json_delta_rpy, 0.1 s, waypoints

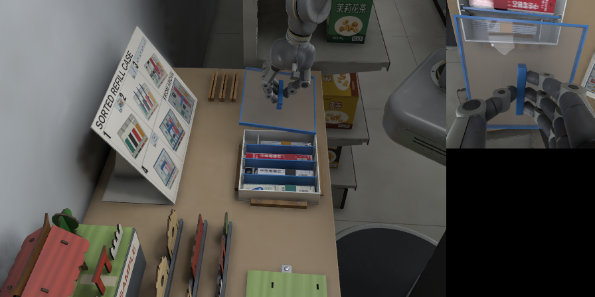R 482 50 132, 20 2 -98, 79 58 18, 8, tips 0 -16 175, 30 15 178, 0 15 178, -30 15 178. Base. Camera -67 861 894, 49 -50 -71, -75 -66 -4

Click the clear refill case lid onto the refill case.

{"arm": {"position": {"x": -33.6, "y": 48.0, "z": 12.9}, "rotation": {"roll": -0.9, "pitch": 4.3, "yaw": 0.1}, "grip": 0.00, "thumb": {"thumb_x": 0.0, "thumb_y": 20.1, "thumb_z": -10.2}, "index": {"index_x": 0.0, "index_y": -10.1, "index_z": -4.2}, "middle": {"middle_x": 0.0, "middle_y": -11.9, "middle_z": -4.6}, "ring": {"ring_x": 0.0, "ring_y": -11.5, "ring_z": -4.2}}, "base": {"forward": 0.4, "left": 0.0, "turn_left": 0.0}}
